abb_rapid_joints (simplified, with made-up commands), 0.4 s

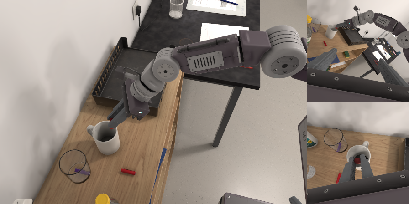R joints -10 60 50 16 34 155, 711 -32 148, 56 26 -79, 42 -91 0, 16. L joints 60 4 129 57 92 66, 328 209 331, 52 -77 -37, -67 -63 38, 110. Torso joints 726. Camera 486 336 790, 15 -58 -80, -97 -24 -1
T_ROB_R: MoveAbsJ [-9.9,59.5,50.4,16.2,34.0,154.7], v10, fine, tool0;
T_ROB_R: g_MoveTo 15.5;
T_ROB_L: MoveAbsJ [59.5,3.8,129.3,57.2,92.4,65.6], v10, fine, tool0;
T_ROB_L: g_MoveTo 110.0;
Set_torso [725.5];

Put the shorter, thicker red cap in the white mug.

T_ROB_R: MoveAbsJ [-10.9,67.2,35.7,12.8,37.8,160.4], v150, fine, tool0;
T_ROB_R: g_MoveTo 9.0;
T_ROB_L: MoveAbsJ [59.7,3.8,129.4,57.1,92.5,65.5], v10, fine, tool0;
